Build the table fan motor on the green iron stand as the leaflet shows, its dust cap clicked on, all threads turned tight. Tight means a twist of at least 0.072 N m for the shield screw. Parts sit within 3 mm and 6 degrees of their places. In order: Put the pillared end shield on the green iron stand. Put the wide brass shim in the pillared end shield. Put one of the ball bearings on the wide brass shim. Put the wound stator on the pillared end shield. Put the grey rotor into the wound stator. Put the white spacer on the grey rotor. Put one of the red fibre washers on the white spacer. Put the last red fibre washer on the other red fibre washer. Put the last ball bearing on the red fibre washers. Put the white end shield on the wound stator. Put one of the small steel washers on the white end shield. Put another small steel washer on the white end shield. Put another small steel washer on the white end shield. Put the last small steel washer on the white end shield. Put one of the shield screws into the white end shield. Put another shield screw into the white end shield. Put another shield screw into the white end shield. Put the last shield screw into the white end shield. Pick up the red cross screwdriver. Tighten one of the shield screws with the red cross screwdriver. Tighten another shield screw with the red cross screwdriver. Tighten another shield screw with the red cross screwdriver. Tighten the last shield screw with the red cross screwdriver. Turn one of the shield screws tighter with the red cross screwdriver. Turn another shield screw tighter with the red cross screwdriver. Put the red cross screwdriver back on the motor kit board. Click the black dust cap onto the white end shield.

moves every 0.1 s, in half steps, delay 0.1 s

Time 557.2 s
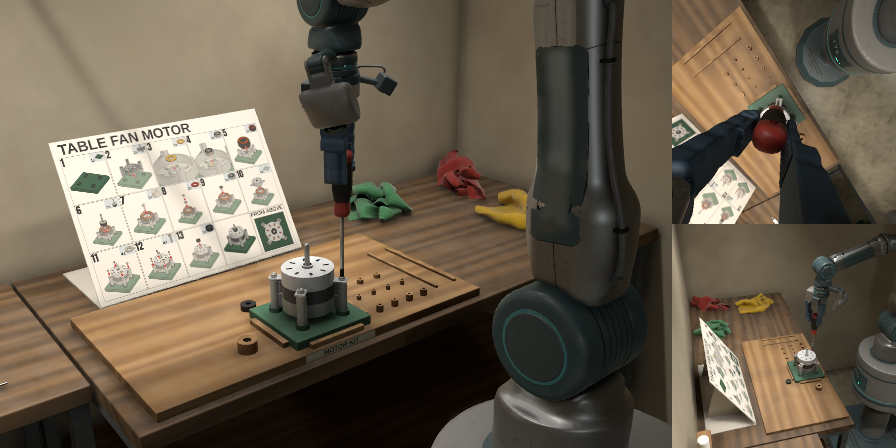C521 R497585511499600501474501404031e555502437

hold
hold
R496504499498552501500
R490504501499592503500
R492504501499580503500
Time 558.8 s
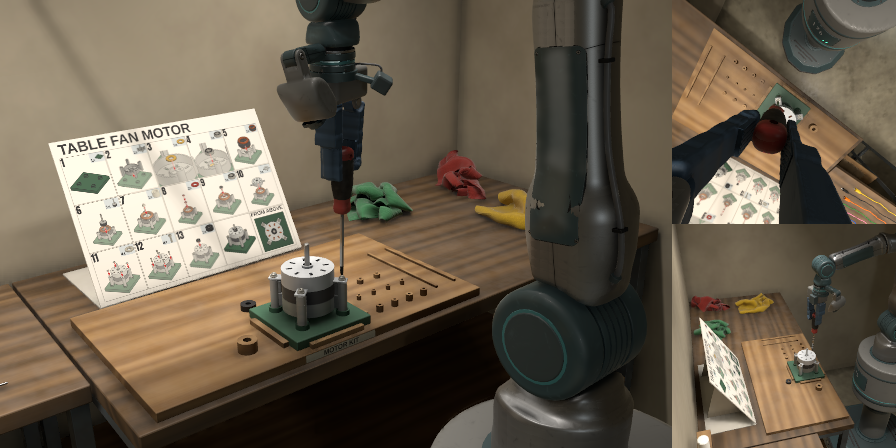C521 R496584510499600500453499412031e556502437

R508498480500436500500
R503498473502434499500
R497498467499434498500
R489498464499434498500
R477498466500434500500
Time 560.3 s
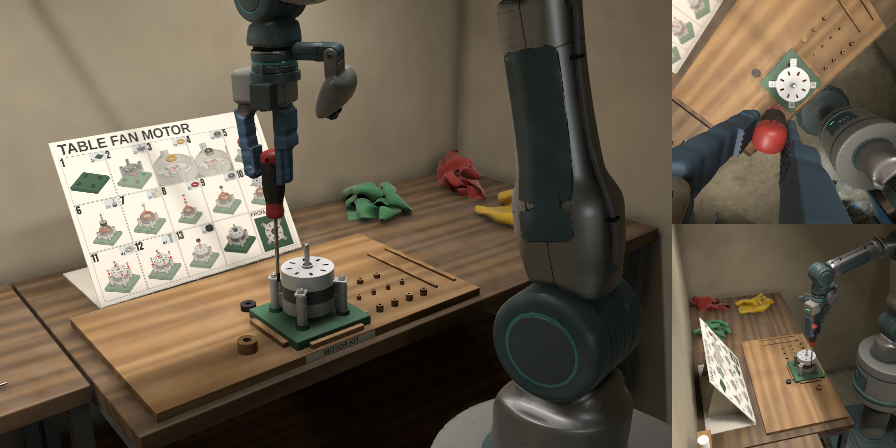C521 R477584508501600498593498463031e545503445

R497496546500434500500
R501498538502434499500
R502498529503434501500
R500500519501434502500
R498500511500438500500
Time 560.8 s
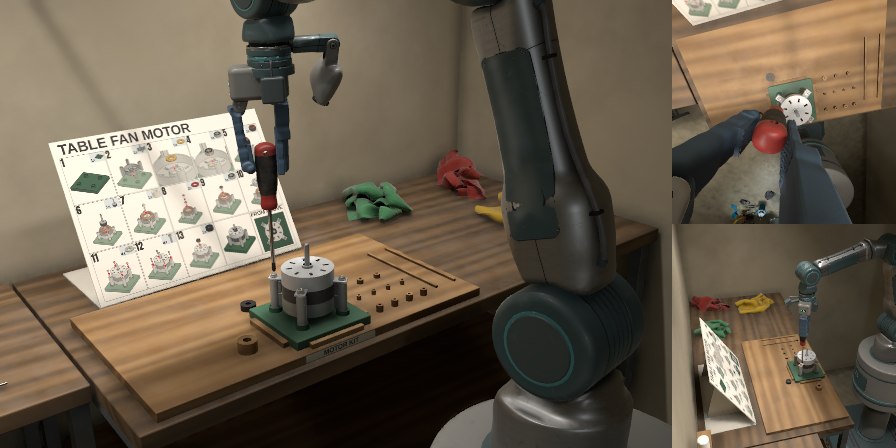C521 R475583519502600499598498520031e540506452

R498500507500460500500
hold
hold
hold
hold
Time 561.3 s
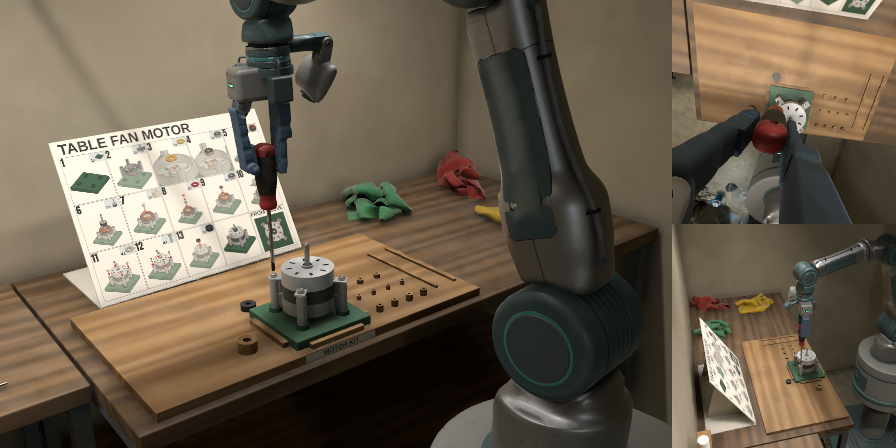C521 R474584521502600499588499547031e539506453

R501498497500498500500
hold
hold
hold
R504500499501500502500
R504502499
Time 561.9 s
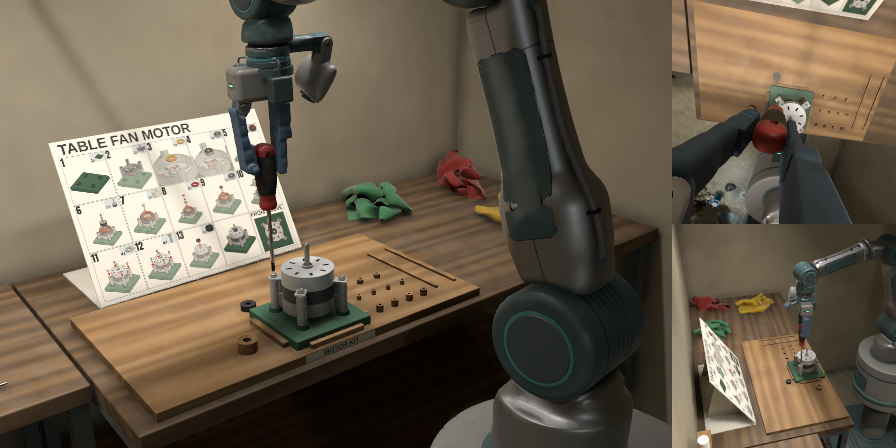C521 R474584520502600499588499548031e539506453

R504506499
R503510497500508500500
R504508492501550502500
R505506485501596502500
R502506482500622500500
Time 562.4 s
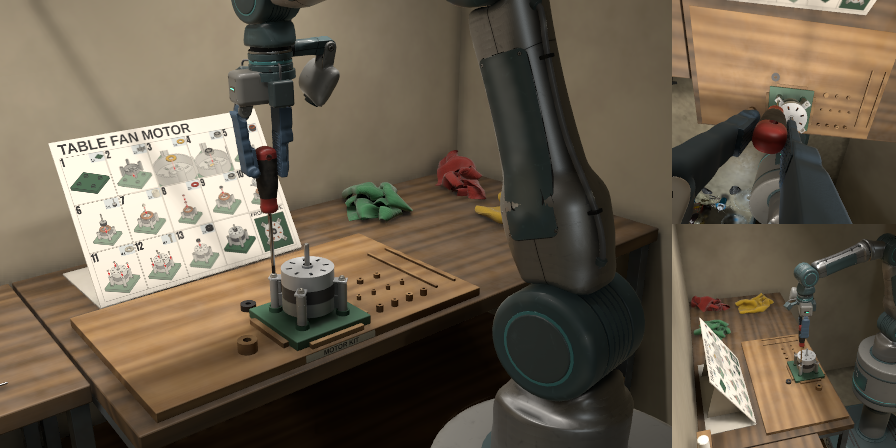C521 R475585520501600499593499537031e540506452

R500506481498626501500
R496506482498626501500
R494506483499628503500
R488504485499628503500
R487504488497620503500
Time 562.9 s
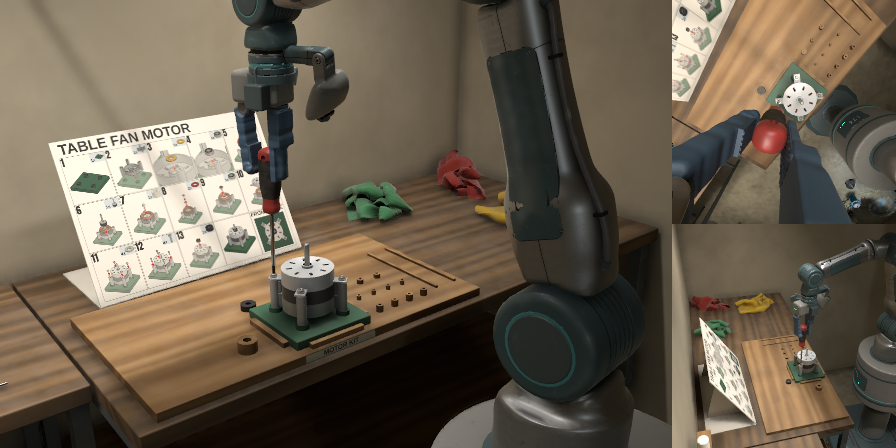C521 R474586516500600500569500428031e541505450

R491504493497580503500
hold
R501504497498508501500
R501504497498504501500
hold
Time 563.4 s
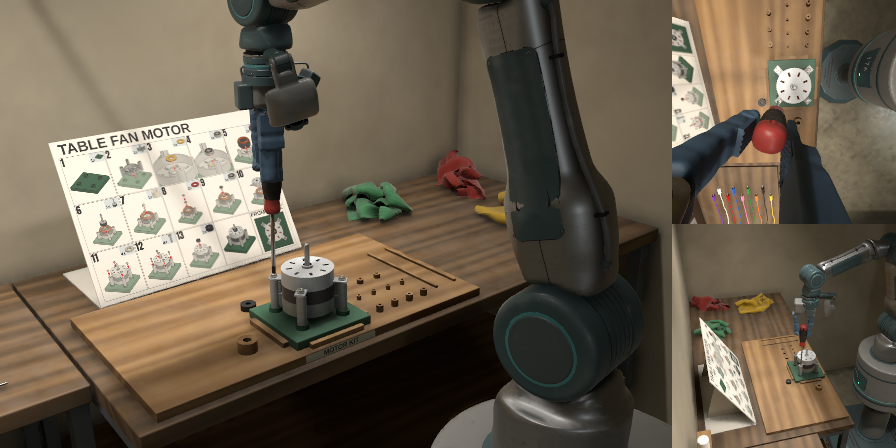C521 R473586515499600500531500405031e541505450

hold
R494504496498552501500
R488502496499592503500
R490502497499578503500
hold
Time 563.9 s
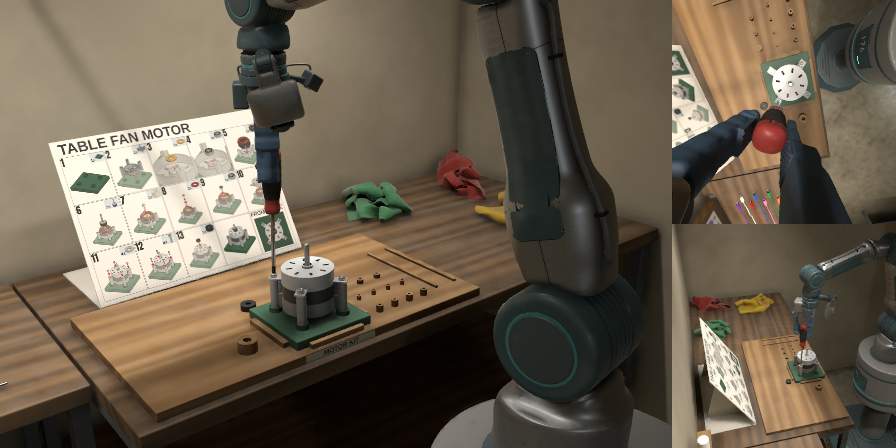C521 R472586515499600501501501400031e541505450

R501502497497510503500
hold
R501502497498504501500
hold
hold
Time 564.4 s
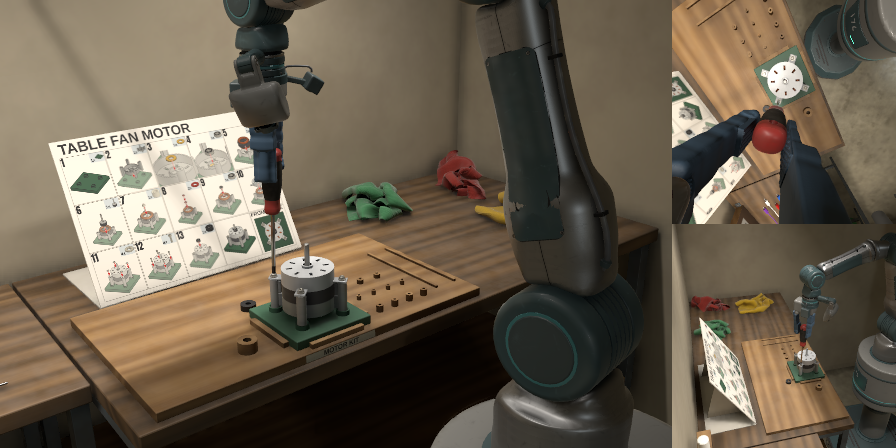C521 R471586515498600501487501401031e541505450

R496502499499552503500
R490502501499592503500
R490502501498578501500
R496502501499536503500
hold
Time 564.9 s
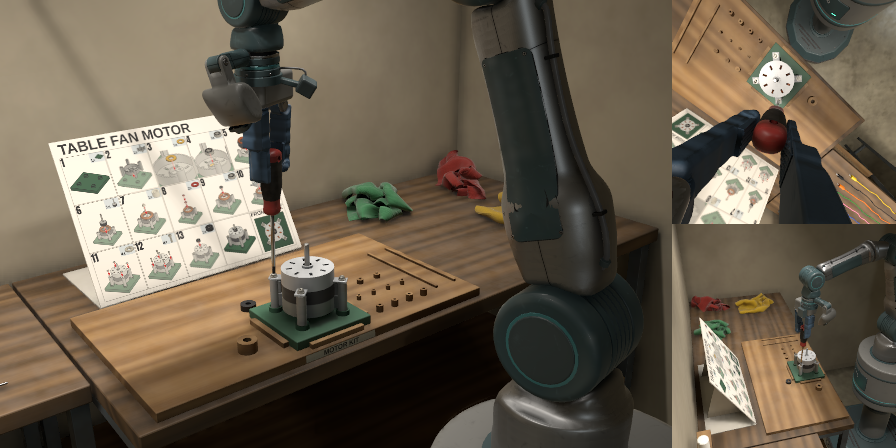C521 R469586515499600501449501414031e539505450

hold
hold
R496502501499552503500
R491502505499594503500
R493502505499580503500
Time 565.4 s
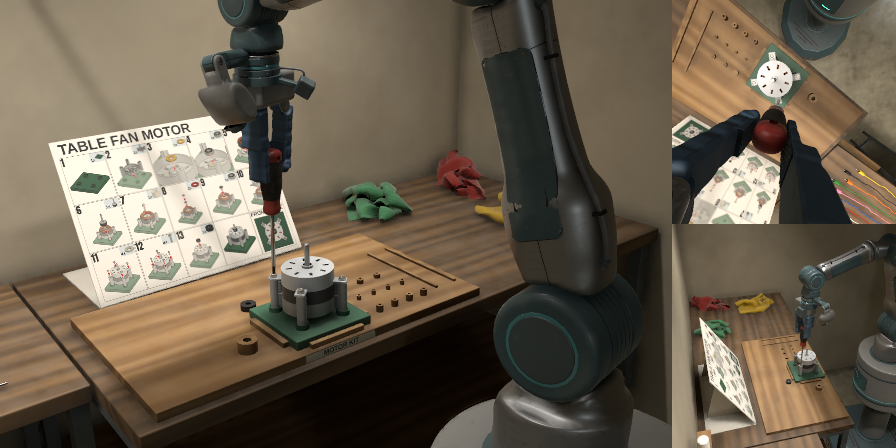C521 R469586515498600502438500422031e539505450

R498502501499536503500
hold
hold
hold
R501502497499498503500
R501502497499492503500
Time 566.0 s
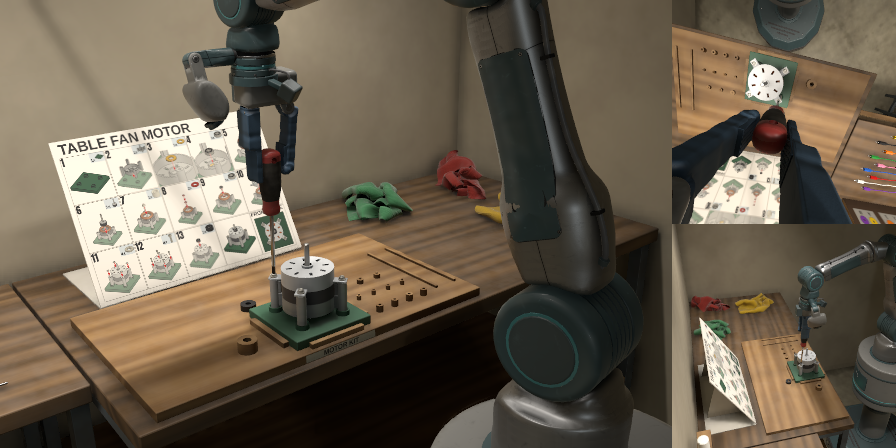C521 R468586516499600502416500446031e538506451

R501494497499492503500
R501488497498490501500
R506482494498462501500
R511484490500428500500
R515490484500404500500
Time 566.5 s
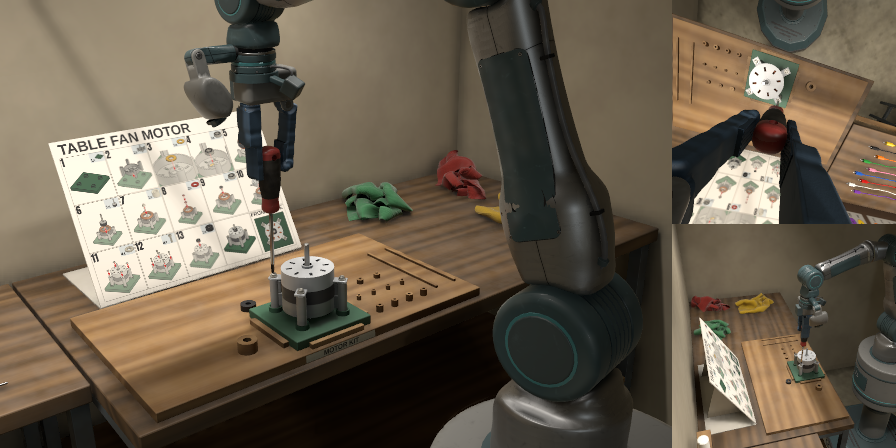C521 R469584515498600501428499431031e540505450

R513494478500394500500
R513498472501390497500
R516498467501390497500
R523498462501390497500
R529498462499388498500
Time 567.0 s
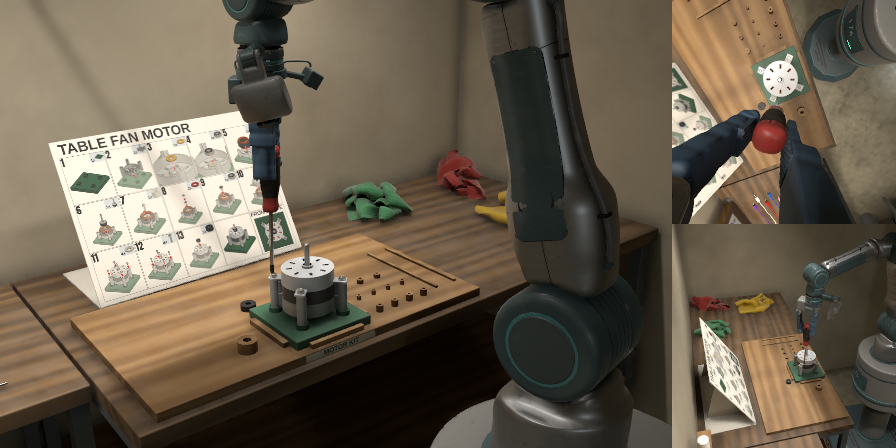C521 R471583510498600500503500400031e543504447

R537496466500388500500
R542496474500388500500
R545498484502390499500
R542498493501390497500
R537498502501388497500
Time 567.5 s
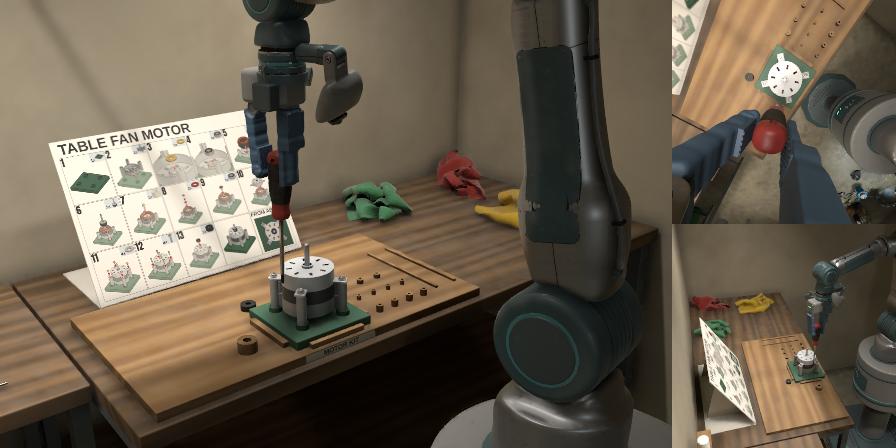C521 R480583503499600499584500446031e550502440

R528498507501388497500
R516500509502388499500
R508500510502396499500
R503500508500432500500
R501498502500472500500
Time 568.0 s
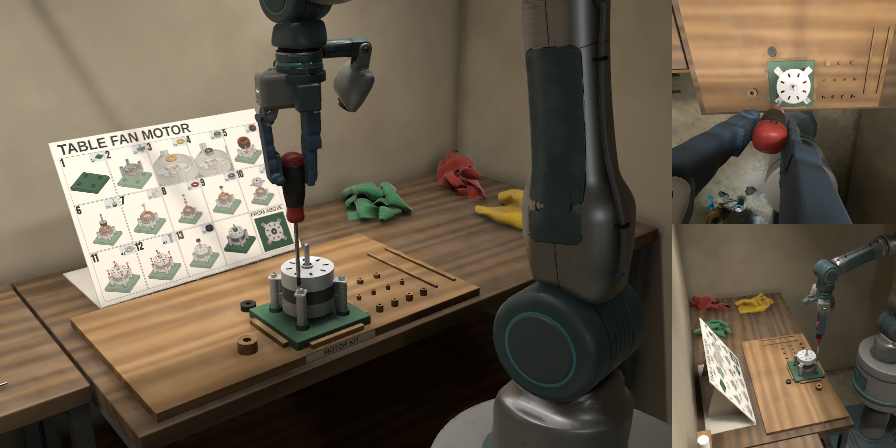C521 R486584505501600500589499545031e552502439

R502498499
hold
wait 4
R501498497
R501500497
R501502497
